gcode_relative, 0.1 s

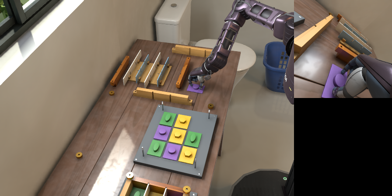R 424 -303 19, 0 0 -100, 84 -54 0, 23, tips 13 15 105, 13 63 106, 5 37 62, -8 33 55, -18 33 50. Base. Camera 516 941 1076, 9 -74 -67, -100 -5 -7

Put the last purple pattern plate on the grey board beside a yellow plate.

G91 G1 X0.0 Y0.0 Z0.0 A0.0 B0.0 C0.0 S15.9
M100 (thumb) 0.0 1.3 0.0
M100 (index) 0.0 -2.2 0.0
